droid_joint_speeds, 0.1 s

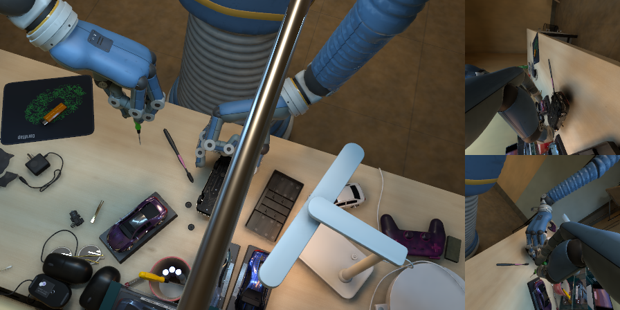R joints 101 41 68 103 125 40 115, 605 -69 240, 18 11 -98, -24 97 6, 0, tips 26 62 198, 42 85 199, 11 89 199, -19 69 90. L joints 109 8 4 122 -45 66 -83, 599 137 82, 81 -6 -59, 7 100 0, 57, tips 26 -18 198, 27 -131 200, 11 -70 120, -18 -65 107. Torso joints 325. Camera 1005 231 993, -44 -8 -90, -31 95 6

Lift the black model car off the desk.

[-0.03, 0.01, 0.02, -0.04, 0.07, 0.01, 0.03, 1.00, 0.000, 0.000, 0.000, 0.000, 0.000, 0.000, 0.000, 0.000, 0.000, 0.000, 0.000, 0.000, -0.09, -0.02, 0.02, -0.15, -0.01, -0.04, 0.05, 0.68, 0.000, -0.033, 0.000, 0.000, 0.033, 0.000, 0.000, 0.000, -0.030, 0.000, 0.002, -0.026, 0.000]
